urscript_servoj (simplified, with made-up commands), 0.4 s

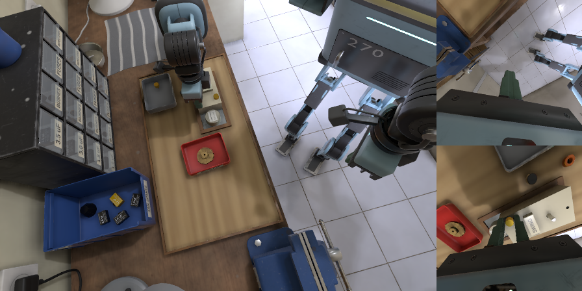R joints 110 69 -83 112 -91 92 -86, 454 -365 958, 1 0 -100, -78 -62 -1, 22. L joints 129 23 -84 105 106 -98 -3, 426 55 1086, 0 0 -100, -100 -4 0, 0. Torso joints 426. Base. Camera 670 -50 1532, -22 -28 -93, -61 78 -9
right: servoj([1.9156, 1.1998, -1.4501, 1.9525, -1.5933, 1.6137, -1.4927])
right: rq_move(205)
left: servoj([2.2590, 0.3954, -1.4647, 1.8312, 1.8532, -1.7081, -0.0603])
left: rq_move(255)
set_torso([0.426])
set_base([0.000, 0.000, 0.0000])

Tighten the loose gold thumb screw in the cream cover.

right: servoj([1.8938, 1.1974, -1.4260, 1.9483, -1.5933, 1.6218, -2.4113])
left: servoj([2.2579, 0.3958, -1.4654, 1.8317, 1.8526, -1.7072, -0.0604])
